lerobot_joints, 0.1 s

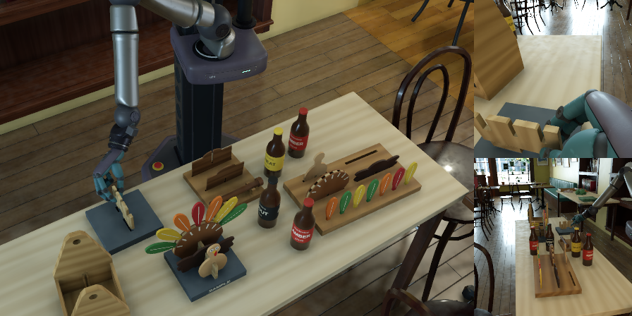R joints 78 57 33 101 0 -22 21, 496 -426 66, 65 14 -74, 22 -98 1, 3, tips 15 38 124, 24 56 125, 5 56 125, -10 43 56, -22 42 51. Torso joints 622. Base. Camera 1609 -523 1401, -63 26 -73, 33 94 5
{"j1.pos": 78.1, "j2.pos": 57.0, "j3.pos": 33.2, "j4.pos": 101.2, "j5.pos": -0.2, "j6.pos": -21.8, "j7.pos": 21.3, "grip.pos": 3, "thumb_x.pos": 15.3, "thumb_y.pos": 38.4, "thumb_z.pos": 124.4, "index_x.pos": 23.7, "index_y.pos": 56.2, "index_z.pos": 125.3, "middle_x.pos": 5.3, "middle_y.pos": 56.0, "middle_z.pos": 124.8, "ring_x.pos": -10.3, "ring_y.pos": 42.7, "ring_z.pos": 55.6, "little_x.pos": -21.9, "little_y.pos": 41.6, "little_z.pos": 50.8, "t1.pos": 622.1, "forward.pos": 0.0, "left.pos": 0.0, "turn_left.pos": 0.0}

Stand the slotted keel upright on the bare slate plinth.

{"j1.pos": 79.8, "j2.pos": 58.4, "j3.pos": 34.7, "j4.pos": 101.2, "j5.pos": -2.5, "j6.pos": -22.5, "j7.pos": 21.5, "grip.pos": 0, "thumb_x.pos": 17.9, "thumb_y.pos": 56.6, "thumb_z.pos": 117.3, "index_x.pos": 21.8, "index_y.pos": 46.7, "index_z.pos": 121.5, "middle_x.pos": 5.1, "middle_y.pos": 46.5, "middle_z.pos": 120.1, "ring_x.pos": -10.4, "ring_y.pos": 43.0, "ring_z.pos": 55.3, "little_x.pos": -21.2, "little_y.pos": 40.8, "little_z.pos": 51.4, "t1.pos": 622.1, "forward.pos": 0.0, "left.pos": 0.0, "turn_left.pos": 0.0}
